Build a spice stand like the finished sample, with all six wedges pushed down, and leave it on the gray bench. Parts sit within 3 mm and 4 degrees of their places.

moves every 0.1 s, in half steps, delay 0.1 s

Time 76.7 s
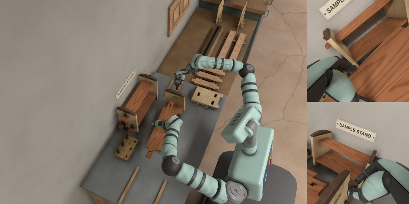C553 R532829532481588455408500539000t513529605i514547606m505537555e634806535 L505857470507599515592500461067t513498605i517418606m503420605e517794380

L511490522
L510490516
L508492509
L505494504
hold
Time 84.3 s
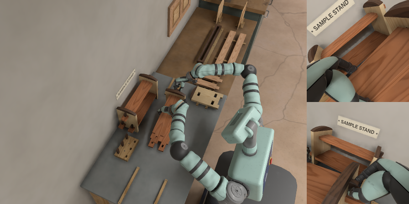C553 R530841528473586458409492541000t513529605i514547606m505538554e638808536 L514852490508599514592499460067t512498605i517418606m504420606e527796400

R501500498t500499500i500501500
Rt500499500i500501500
Rt500498500i500502500 Lt504463494i499520502m500516499
Rt500497500i500503500
R501496496t499494500i499507500m500500501
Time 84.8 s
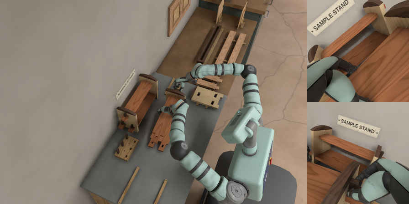C553 R530842528473587457409492541003t513528605i514549606m505538555e638809536 L515852490507599514592499460067t512498605i517418606m504420606e528796400

Rt500489500i499513499m500500502
Rt500488500m500498504
Rt500489500i499508499m500498504
Ri499500500m500500505
Rm500501504
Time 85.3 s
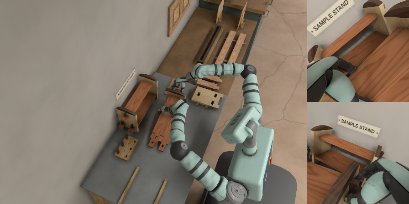C553 R530842528473587457409493541019t512516604i513561605m505536558e638808536 L515852490507599514592499460067t512498605i517418606m503420606e528796400

Ri500497500m500501503
Rt501500500
Rt501501500
Rt501503500i500499500
hold
Rt502504500
Rt502504500
Rt502504500
hold
Rt502503500
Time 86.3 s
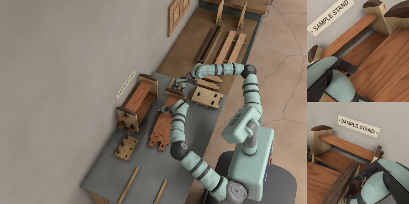C553 R530842528473587457409492541018t512517604i513558605m505537562e638808536 L515852490507599514592499460067t512498605i517418606m503420606e528796400

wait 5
R500494497
hold
R503488500
R504482501
R507472503501502498500t500501500
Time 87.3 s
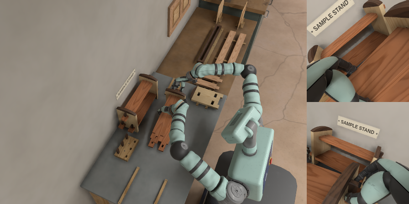C553 R531840528473586457409493541016t514519604i513558605m505537562e638808536 L515852490507599514592499460067t512498605i517418606m503420606e528796400

R511464509t499496500i500503500 L501498496
R519464518505508494500t499490500i500509500 L501502493504500498500
R528470525509516489500t499485500i500514500 L500506490507498498500t503472497i500515502m500512499
R537474530511520486500t499482500i500517500 L499504492t501490500i500505501m500504500
R542478534514524483500t500482500i500518500 L499502492504500498500t500501500i500499500m500499500
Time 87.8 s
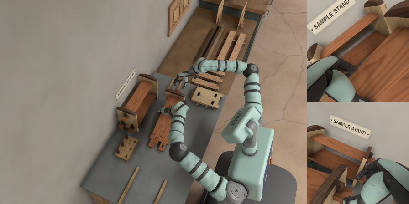C553 R536833534475590463413496549031t513509605i513569606m505537562e640805535 L514853489508598517592499461067t512498605i517418606m503420606e526796398

R544480535517526483500t500483498i500518498 Lt500501500
R545480534517526483500t500489498 Lt500501500i500499499m500498500
R545480534515526481500 Lt500501500i499500500m500498500
R543480532515526481500 Lt500505500i500499500m500494500
R542482534515528481500 Lt500509499i500497499m500494500
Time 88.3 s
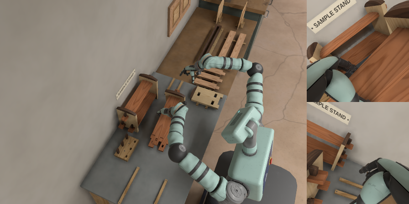C553 R548829544484597481427501568060t513490603i513589604m505537562e645802533 L514853489509598518592499460073t512501604i517416606m503417606e525797397

R543482532515528481500 L501492498i501497499
R543482532517526483500 L501482498t501505499i501496499
R540482530515524484500 L501468496t501495501i501500500m500501499
R532486521511518486500 L502450494499500502500t500489501i501506500m500507499
R521488512508512491500 L503436493495500503500t500489501i500511500m500511499
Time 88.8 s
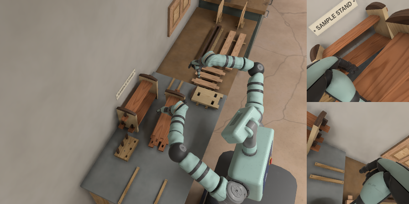C553 R559825554497600497446501584060t512490603i513589604m505537562e646801532 L514849489509598518592499460081t513507604i517414605m503412606e526795397

L507420488491502505500t500488500i500510500m500512500e525458505
R504496498501502498500 L512408482485502506500t500491499i500509499m500512500
L520404469482502509500t500492500i500504500m500503500
L523412459482502509500t500499500i500501500m500501500
L521436461487502507500t500496500i500502500m500501500
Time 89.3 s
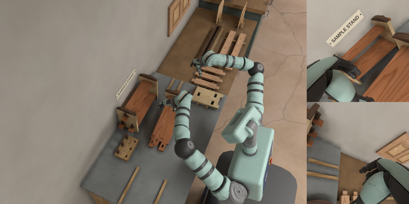C553 R561824556500600499449501586060t512490603i513589604m505537562e646800532 L517826484503600506591500459052t513492604i518428605m503426605e532783396

R500496497 L515458469489502504500t501485498i500510499m500506499
L508480481t500499500i500502500m500502500
L503492493t500503500m500502500
hold
hold
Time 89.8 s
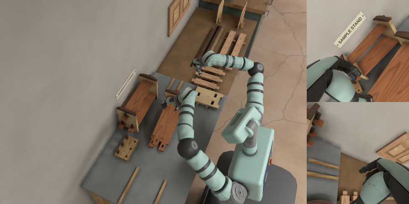C553 R561824556500600499449501586060t512490603i513589604m505537562e646800533 L519819478500600500591500458046t513489604i518431605m503429605e535777393

hold
hold
B500494500
B500483500
B501470500
B501458500
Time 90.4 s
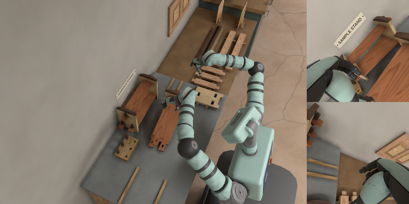C553 R562823557500600500449500586060t513490603i513589604m505537562e647800535 L520819480501600500591500458049t513491604i518430605m503429605e536777396

B501448500
B502442499
B502439499
B501438500
B501440500
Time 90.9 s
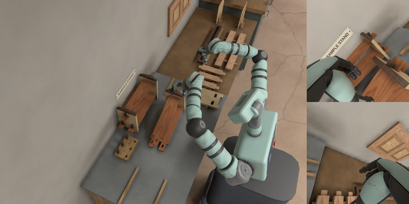C553 R574824585500600499450501586060t513490603i513589604m505537562e658800561 L532819508500600500591500458049t513491604i518430605m503429605e547777422

B502445499
B502453499
B501464500
B500476500
B500489500
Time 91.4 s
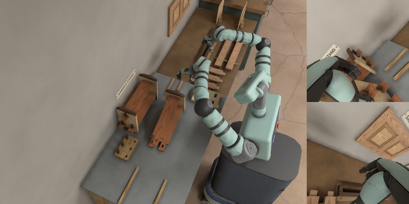C553 R585825612500600499450501586060t513490603i513589604m505537562e669800587 L543819534500600499591499458049t513491604i518430605m503429605e558777447

hold
hold
hold
hold
hold
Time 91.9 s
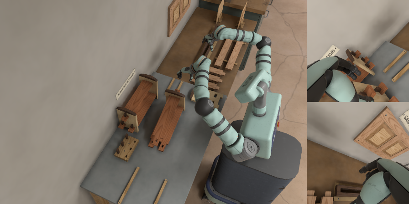C553 R586824612500600500450500586060t513490603i513589604m505537562e670800589 L544819535501600500591499458049t513491604i518430605m503429605e559777450

hold
hold
hold
hold
hold
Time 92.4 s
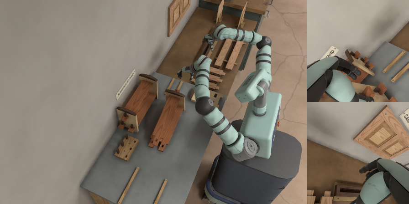C553 R586824613500600499450501586060t513490603i513589604m505537562e670800590 L544819536500600500591500458049t513491604i518430605m503429605e559777450

hold
hold
hold
hold
hold
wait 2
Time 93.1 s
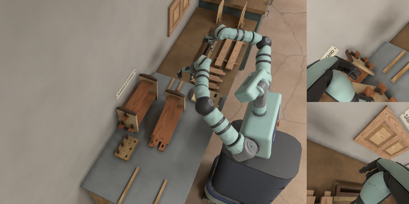C553 R586824613500600499450501586060t513490603i513589604m505537562e670800589 L544819536500600500591500458049t513491604i518430605m503429605e559777450

Le493512505
Le482528509
Le476540511
L501498498e474548513
L508504506e485542519
